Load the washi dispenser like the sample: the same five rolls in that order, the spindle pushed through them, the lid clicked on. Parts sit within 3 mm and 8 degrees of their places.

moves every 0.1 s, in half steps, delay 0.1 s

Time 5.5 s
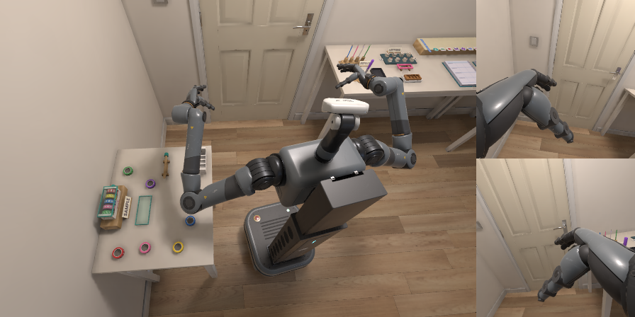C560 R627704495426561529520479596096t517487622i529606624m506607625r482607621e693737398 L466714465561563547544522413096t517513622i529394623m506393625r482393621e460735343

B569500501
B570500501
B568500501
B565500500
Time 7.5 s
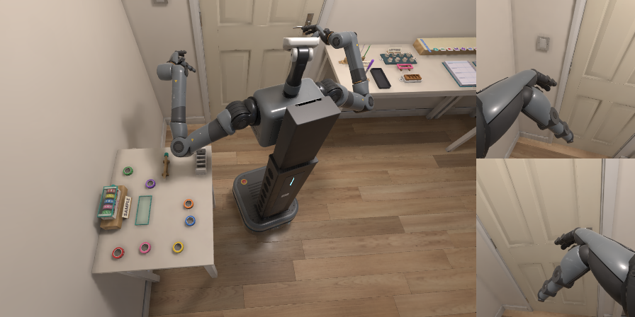C560 R593704571423561521511480597096t517487622i529606623m506607625r482607621e669737481 L437714524556564553553522418096t517513622i529394623m506393625r482393621e442735402

B500500554
R499500502 B500500560
R497500500 B500500564
L500500497 B500500569
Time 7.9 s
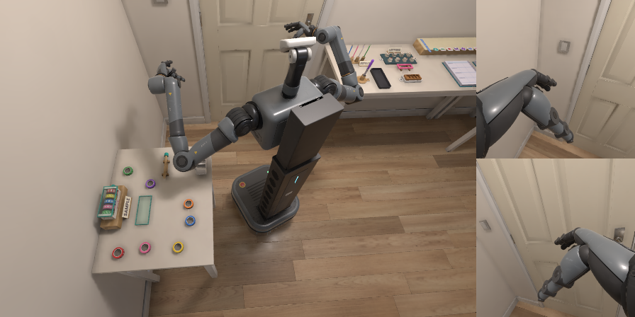C560 R570704574421561509495480598096t517487622i529606624m506607625r482607621e659737497 L423714503546564562566522428096t517513622i529394623m506393625r482393621e448735383

B500500573
B500500577
B500500580
B500500582
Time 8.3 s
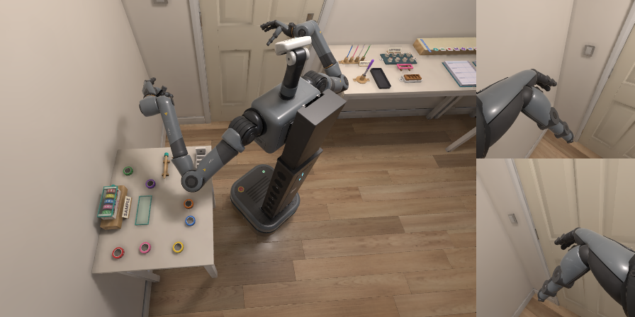C560 R538704572421561492474479594096t517487622i529606624m506607625r482607621e642737516 L410714471532564570580522443096t517513622i529394623m506393625r482393621e460735360

B500500585
B500500586
L501500498 B500500586
B500500587
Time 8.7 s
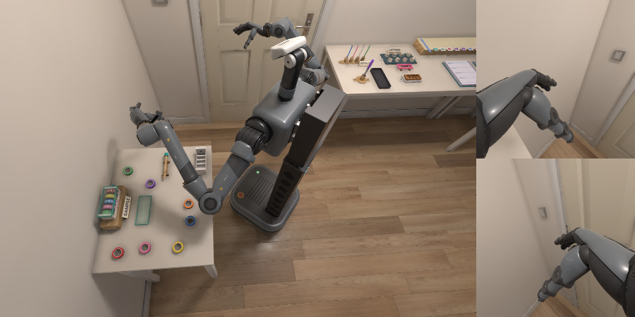C560 R503704562426561472452479585096t517487622i529606623m506607625r482607621e618737533 L403714432514564576591522465096t517513622i529394623m506393625r482393621e480735337

B500500586
B500500586
B500500584
B500500582
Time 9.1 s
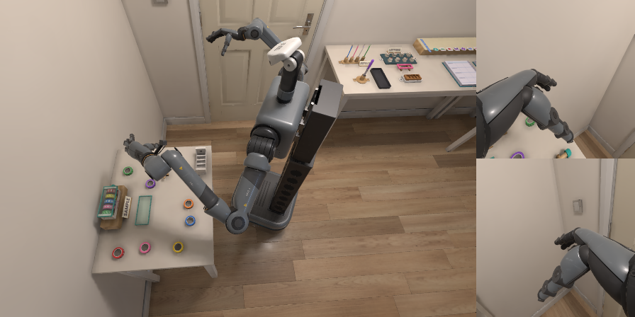C560 R470704542435561454432479570096t517487622i529606623m506607625r482607621e589737544 L407714392494564577597522489096t517513622i529394623m506393625r482393621e505735319

B500500580
B500500576
B500500572
B500500567
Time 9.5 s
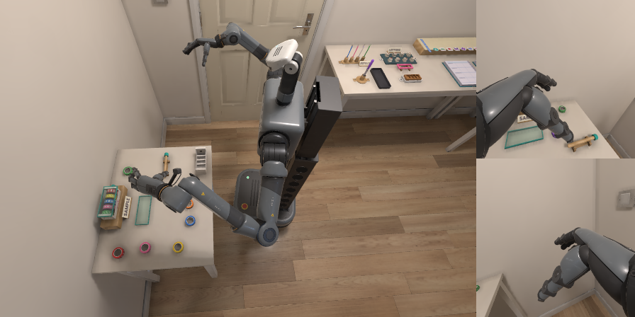C560 R446704517448561440417479552096t517487622i529606623m506607625r482607621e560737547 L420714356476564573597522512096t517513622i529394623m506393625r482393621e533735309

B500500563
L499500502 B500500558
B500500553
B500500547
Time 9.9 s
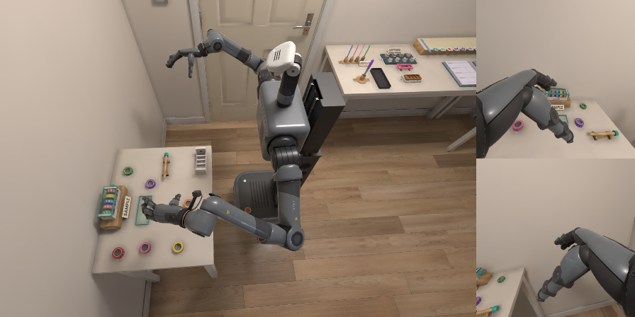C560 R431704494460561432409479535096t517487622i529606623m506607625r482607621e538737545 L436714330463564568593522531096t517513622i529394623m506393625r482393621e556735305

R502500501 B500500541
B500500534
B500500528
R500500503 L499500502 B500500521
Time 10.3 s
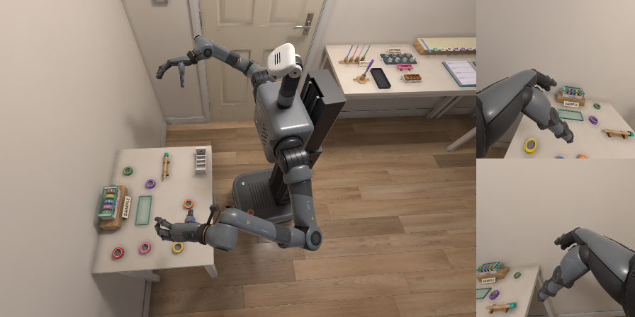C560 R423704476469561427405479523096t517487622i529606624m506607625r482607621e523737540 L449714315454564562588522542096t517513622i529394623m506393625r482393621e571735305

B500500515
R500500503 L497498503 B500500507
hold
hold
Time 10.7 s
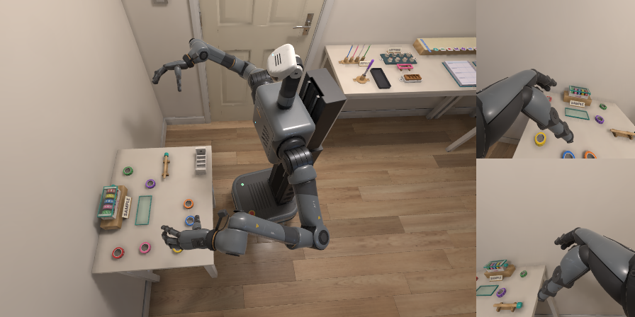C560 R421704470472561426404479519096t517487622i529606623m506607625r482607621e518737538 L454714310451564560586522546096t517513622i529394623m506393625r482393621e577735306

hold
hold
hold
Lm500501500
Lm500515500r501508501
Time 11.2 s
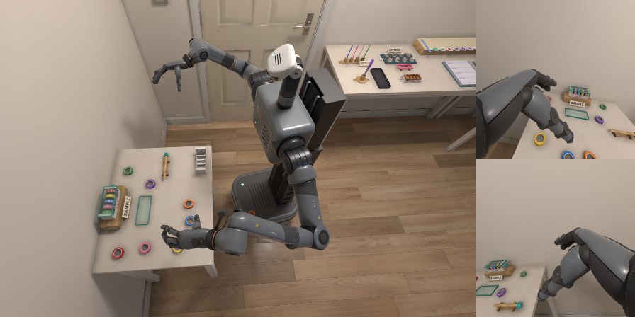C560 R421704470472561426404479519096t517487622i529606623m506607625r482607621e518737538 L454714310451564560586522546096t517513622i529394623m506393625r482393621e577734306

Lm500547486r503537497
Li500501500m500555466r505562472
Lm500544454r504556453
Lm500519464r502529451
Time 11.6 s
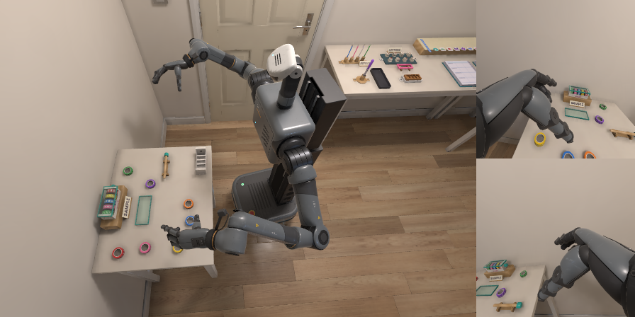C560 R421704470472561426404479519096t517487622i529606623m506607625r482607621e518737538 L454714311452564560586522546076t517513622i529395624m506445602r486444608e577734306

Lm500506482
Lm500502494r500500490
Lm500501498r500500496
L493504499494502500500t500495502i499510502m500500499r500500498
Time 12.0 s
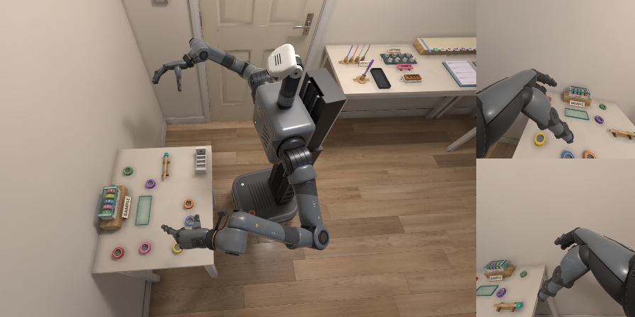C560 R421704470472561426404479519096t517487622i529606624m506607625r482607621e518737538 L454714311452564560586522546071t517513622i529395624m506456575r487460568e577734306

L479512497484504500500t500489502i498516502
L456522496472508502500i499515501
L436532495458514503500t500489501i499511500
L426538494449516504500t500489500i499508500
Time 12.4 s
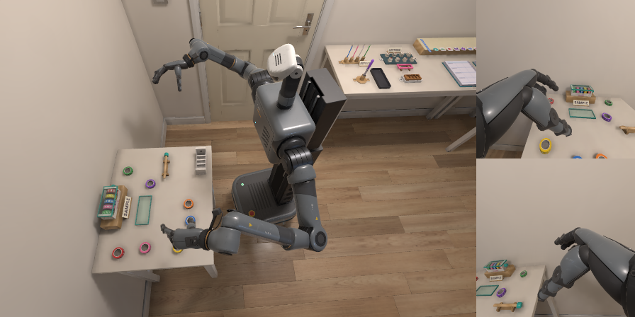C560 R421704470472561426404479519096t517487622i529606624m506607625r482607621e518737538 L448717310454572552588529538053t517503624i527411625m506456575r487460567e573732304

L420542495446516504500t500490500i500504500
L422542496446516504500t500500499i500501500
L420542495446516504500t500494500i499510499m500500499r500500499
L423544495446516504500t500500499i500501500m500501500r500500501
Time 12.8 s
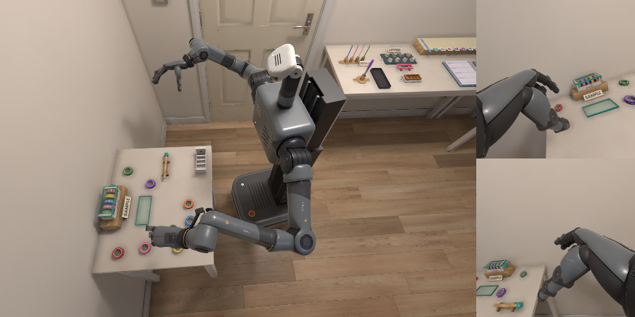C560 R421704470472561426404479519096t517487622i529606624m506607625r482607621e518737538 L431727308457586526590541513042t517495624i527416625m506456575r487460567e560727300

L420546495445516506500t500496500m500500501r500500501
L422546496445516506500t500498500m500500501r500500501
L420544498445516506500
L420546498446518504500r500500499
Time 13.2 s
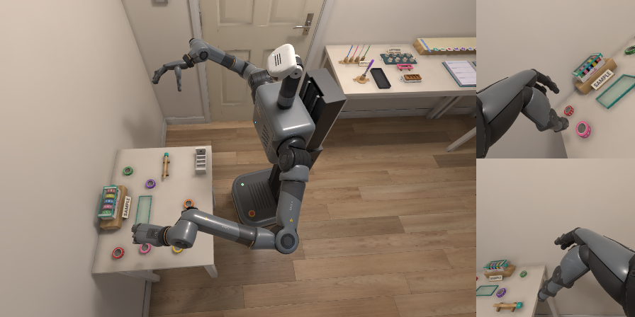C560 R421704470472561426404479519096t517487622i529606624m506607625r482607621e518737538 L414737305456590496589543485038t517491624i527417625m506456575r487460567e545727301

L422548496446518504500
L422550496445516506500
L426552497445516506500
L433560498446516504500
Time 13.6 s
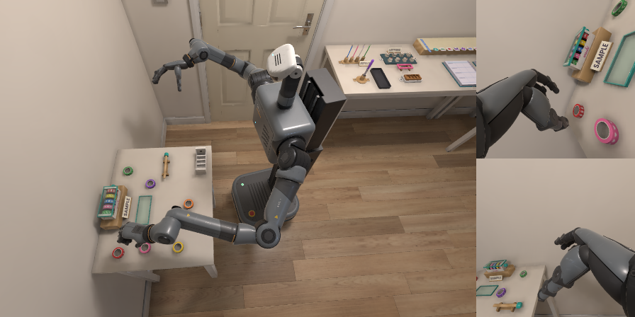C560 R421704470472561426404479519096t517487622i529606624m506607625r482607621e518737538 L397747304451581467584534458037t517490624i527417625m506456575r487460566e530728306

L444572497446516504500
L460574500455514504500
L480560502469510502500
L495540503482506503500
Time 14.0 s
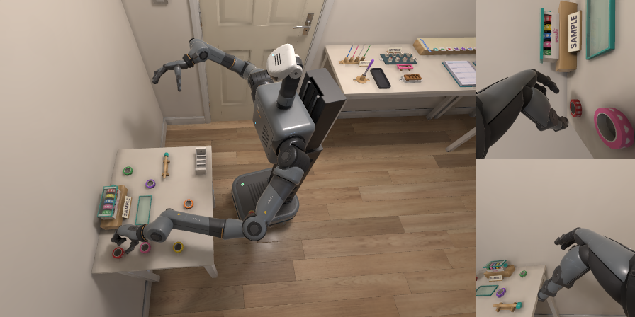C560 R421704470472561426404479519096t517487622i529606624m506607625r482607621e518737538 L386762302445564446578517440037t517490624i527417625m506456575r487460566e520733315

L503518500
hold
L500500500
hold
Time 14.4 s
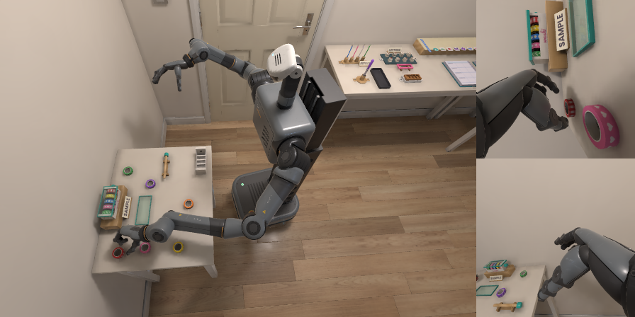C560 R421704470472561426404479519096t517487622i529606624m506607625r482607621e518737538 L386764302443561445577516438037t517490624i527417625m506456575r487460566e520734315

hold
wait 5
L500498497
hold
hold
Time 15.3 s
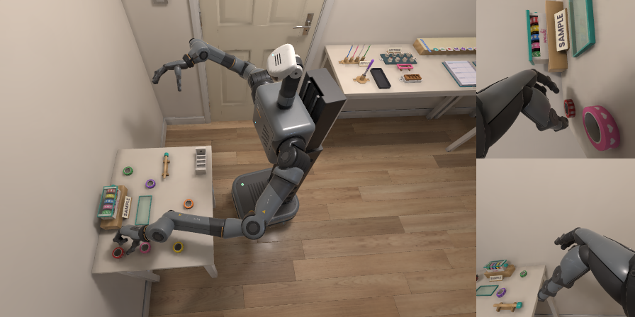C560 R421704470472561426404479519096t517487622i529606624m506607625r482607621e518737538 L386764302444561445577516438037t517490624i527417625m506456575r487460566e520734315

hold
L494508495
L485516487
L477522480
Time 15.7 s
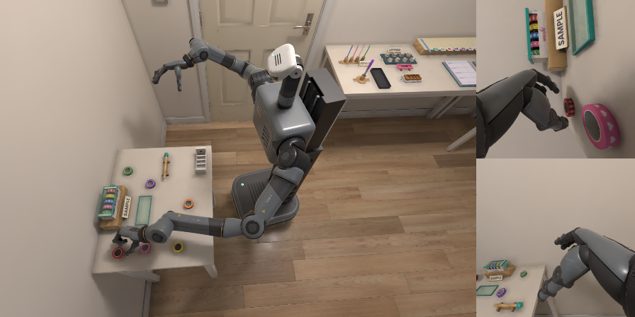C560 R421704470472561426404479519096t517487622i529606624m506607625r482607621e518737538 L385766301444561445577516438037t517490624i527417625m506456575r487460566e518734316

L473524477t500499500i500502500
L477522480t500493500i499508500
L485514484t500489500i499511500
L492508491t500490500i499511500
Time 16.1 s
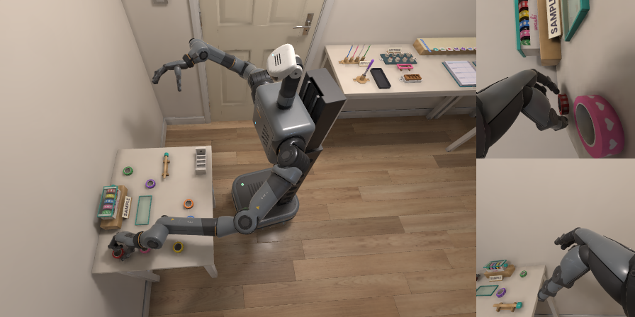C560 R421704470472561426404479519096t517487622i529606623m506607625r482607621e518737538 L380770297444562445577516438031t517487624i526422625m506456575r487460566e513732319

Lt500492500
Lt500500499i500505499m500500499
Lt501493498i499510497m500500497r500500498
Lt502487497i499515495r500500497
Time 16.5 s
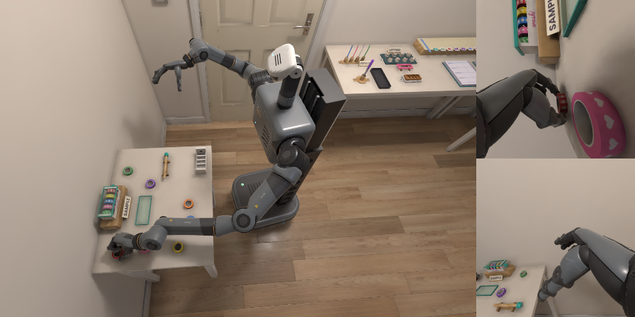C560 R421704470472561426404479519096t517487622i529606623m506607625r482607621e518737538 L379771296443561445577516438025t516483623i526428625m506456574r487460566e511731320

Lt502485498i499513497m500500497
Lt502483498i499514497m500500497r500500497
Li499514497m500500497r500500497
Li499516496m500500497
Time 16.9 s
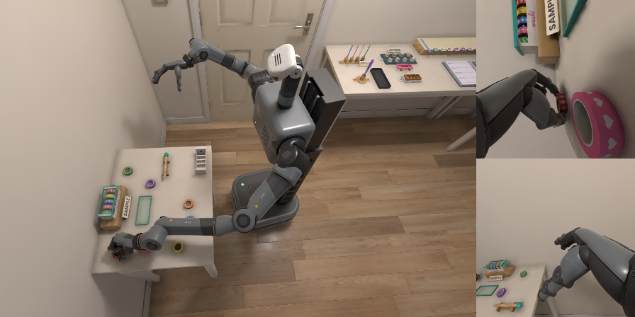C560 R421704470472561426404479519096t517487622i529606623m506607625r482607621e518737538 L379771296444561445577516438023t516481623i526428625m506456571r487460563e511731320

Lt502485497m500500497r500500497
hold
Lm500500497r500499497
L500496500
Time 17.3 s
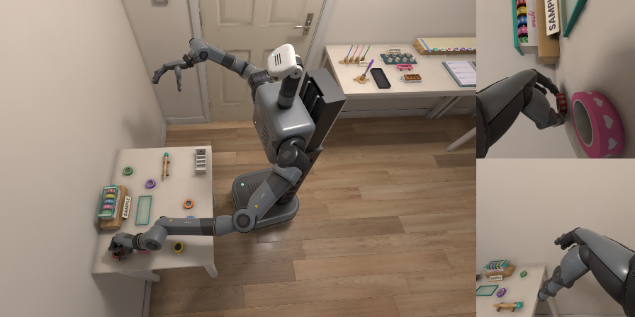C560 R421704470472561426404479519096t517487622i529606624m506607625r482607621e518737538 L379771296444561445577516438022t516481623i526428625m506456568r487460559e511731320

L500480500505498497500t503485497m500500497r500499498
L502458501512496495500
L510428513522490493500
L521416534533486489500m500499499r500499499
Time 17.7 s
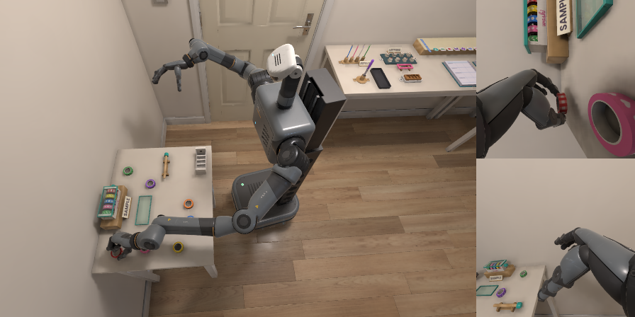C560 R421704470472561426404479519096t517487622i529606623m506607625r482607621e518737538 L380765297446566448579517441022t516481623i526428625m506456565r487459557e511728318

L541434566537484487500
L560468593539484486500
L571488605537484484500
L572492606536484486500
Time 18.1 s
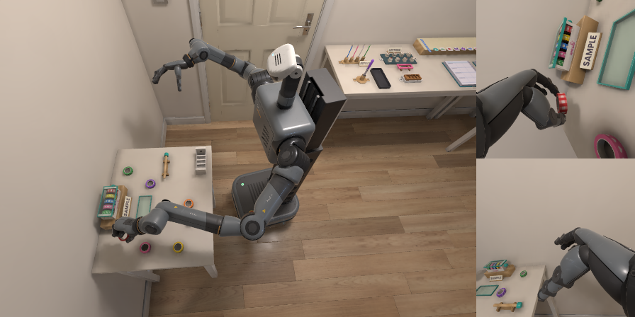C560 R421704470472561426404479519096t517487622i529606624m506607625r482607621e518737538 L390754313459583463587523456023t516481623i526428625m506455564r486458556e518727313

L572496609536484486500
L572498609536484486500
L573498612537484487500
L572498609537484487500t504485498e522528505
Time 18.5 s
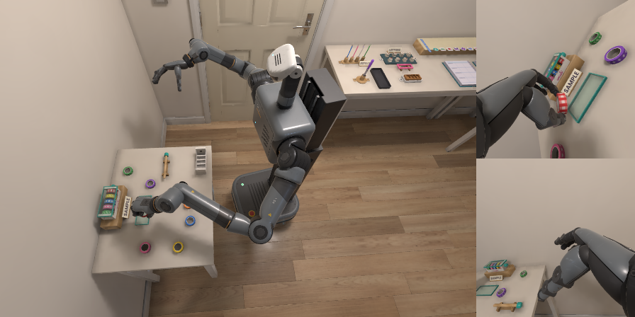C560 R421704470472561426404479519096t517487622i529606624m506607625r482607621e518737538 L406753336471594482593524473023t516481623i526428625m506455564r486458556e525733311

L571498608537484484500
L572498609537484484500
L572498609536484486500
L572498609536486486500
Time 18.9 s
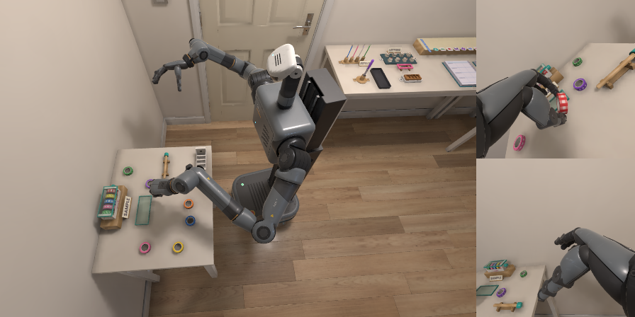C560 R421704470472561426404479519096t517487622i529606623m506607625r482607621e518737538 L422752360481598505598520491023t517482624i526429625m506455564r486458556e530740313

L572500609536486486500
L572500609537484487500
L572498609539484486500
L574498608536486486500
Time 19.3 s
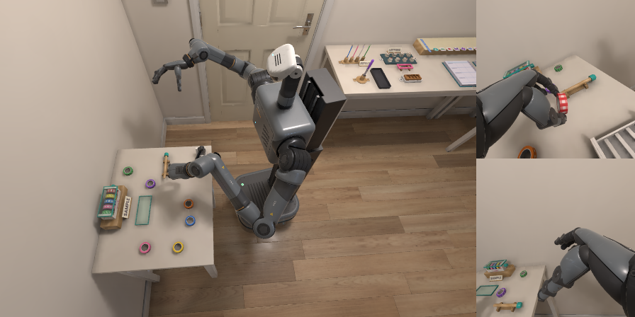C560 R421704470472561426404479519096t517487622i529606624m506607625r482607621e518737538 L440752387489594533599509509023t517482624i526429625m506455564r486458556e533753323

L574500608536486486500
L572504604536486486500
L558522583530488489500
L541544559525490490500e545530528
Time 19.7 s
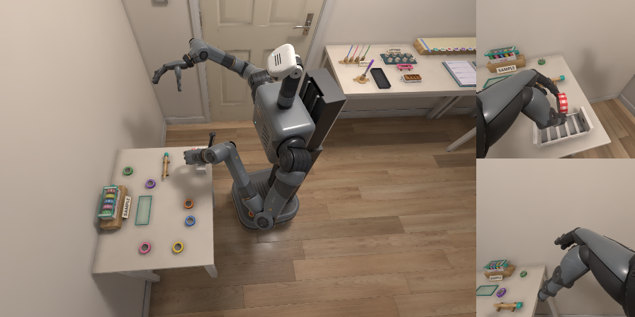C560 R421704470472561426404479519096t517487622i529606624m506607625r482607621e518737538 L453752407492585553598498518023t517482624i526429625m506455564r486458556e536760332

L522552529516492493500
L506548508508496497500
L500530500504500498500
hold
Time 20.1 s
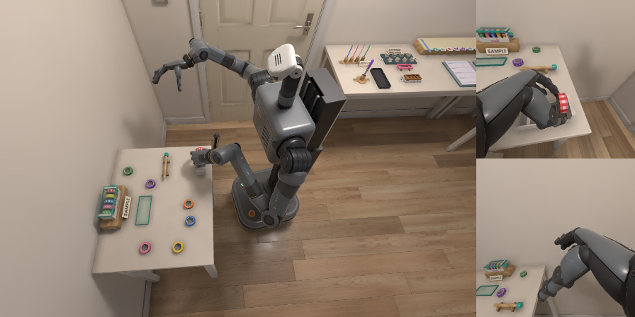C560 R421704470472561426404479519096t517487622i529606624m506607625r482607621e518737538 L457762413493579561597491523023t517482624i526429625m506455564r486458556e545765336

hold
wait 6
L502502501
L500504506
L498506509
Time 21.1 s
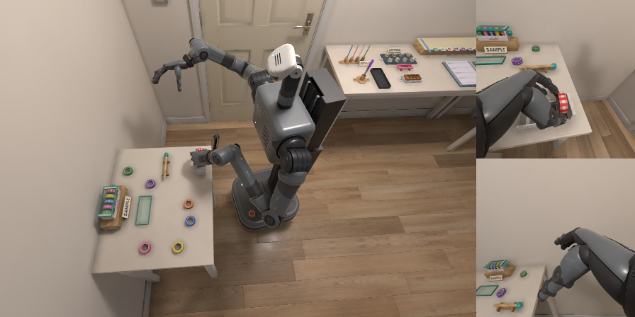C560 R421704470472561426404479519096t517487622i529606623m506607625r482607621e518737538 L457762413493579561597491522023t517482624i526429625m506455564r486458556e546765336

L498506509502500501500
L499508507
L500508506
L502510504
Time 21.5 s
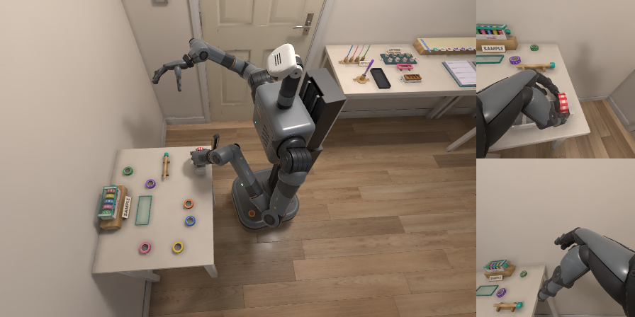C560 R421704470472561426404479519096t517487622i529606624m506607625r482607621e518737538 L457764415493578562597491522023t517482624i526429625m506455564r486458556e546766337

L502512501
L500512500
L500512500
L500512500
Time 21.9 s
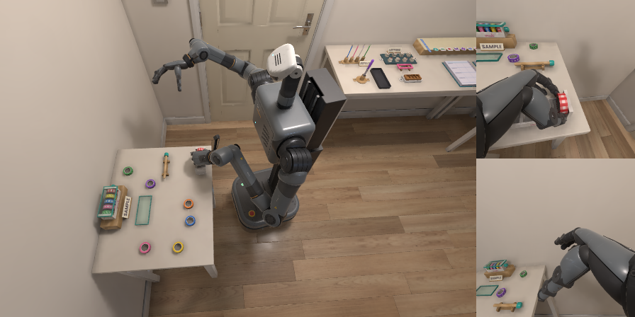C560 R421704470472561426404479519096t517487622i529606624m506607625r482607621e518737538 L457766416493578562597491522023t517482624i526429625m506455564r486458556e547766337

L500510500
L500508500
hold
L500500500
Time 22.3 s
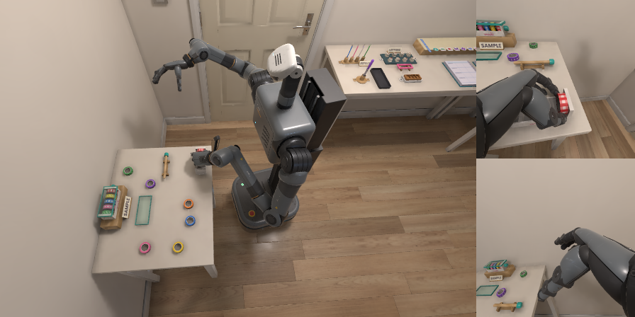C560 R421704470472561426404479519096t517487622i529606624m506607625r482607621e518737538 L457768416492578562597492522023t517482624i526429625m506455564r486458556e548766337

Lt501485497
hold
hold
hold
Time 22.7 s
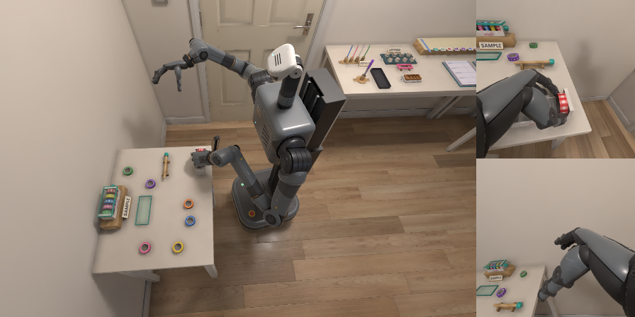C560 R421704470472561426404479519096t517487622i529606624m506607625r482607621e518737538 L457767416493578562597492522023t517482623i526429625m506455564r486458556e548766337

hold
Lt501492499i499508499
Lt500499500i500500501
Lt500501500i500499500
Lt500501500i500498500
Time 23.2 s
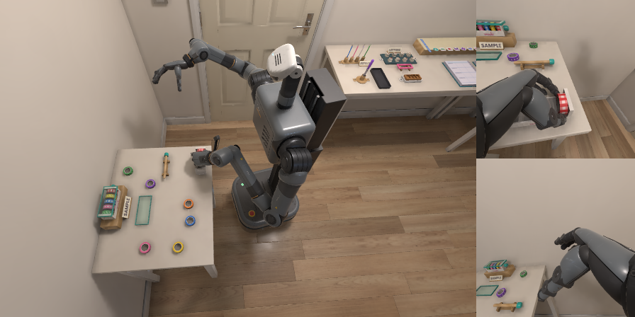C560 R421704470472561426404479519096t517487622i529606624m506607625r482607621e518737538 L457767416493578562597491522025t516483623i526428625m506455564r486458556e548766337

L498502499t500502500i500497500
Li500497500
L498500499501500498500t500502500i500496500
L500500500
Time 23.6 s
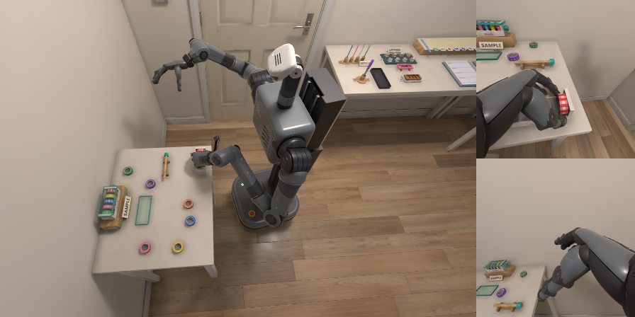C560 R421704470472561426404479519096t517487622i529606624m506607625r482607621e518737538 L457768415493578562597491522028t516485624i526426625m506455564r486458556e548766337

Lt501500500
hold
L500498500t501504500i501495500m500501503r500501503
L500496500i500494500m500501507r500502506
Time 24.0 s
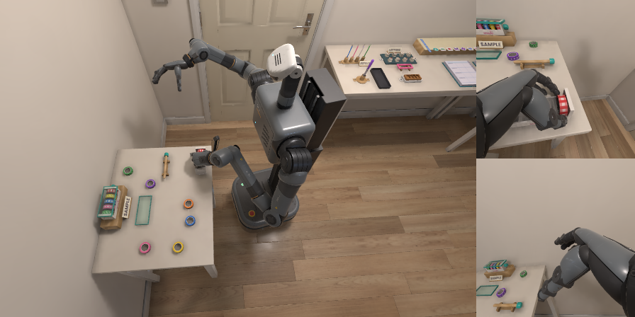C560 R421704470472561426404479519096t517487622i529606624m506607625r482607621e518737538 L457768415493578562597491522030t517486624i526424625m506455564r486458556e548766337

L500486500m500502507r500502507
L500470500500496500500i500497500m500500506r500501506
L488452495500490500500m500500505r500500504
L464436487500482500500r500500503
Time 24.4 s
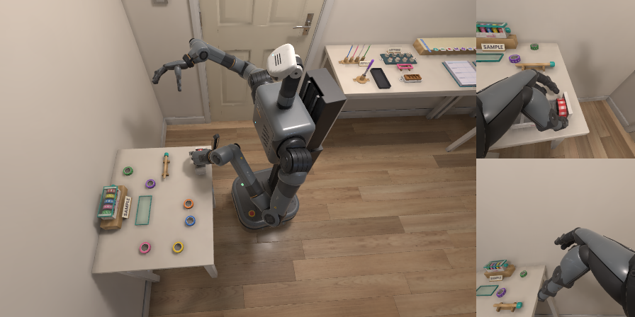C560 R421704470472561426404479519096t517487622i529606623m506607625r482607621e518737538 L457763415492578562597491524036t517490624i527418625m506457572r487460564e546766337

L433442477500474500500
L402470466500470500500
L385490459500468503500e436482519
L379496457500468503500e438478518
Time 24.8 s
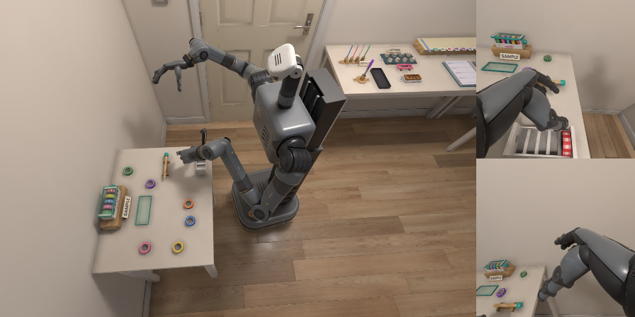C560 R421704470472561426404479519096t517487622i529606623m506607625r482607621e518737538 L440754410481578560590490542037t517490623i527418625m506457574r487460566e534765343

L379498457502468501500e436474522
L379500457502470501500e437472525
L379500457500470503500e435468526
L379500457500468503500e432454515
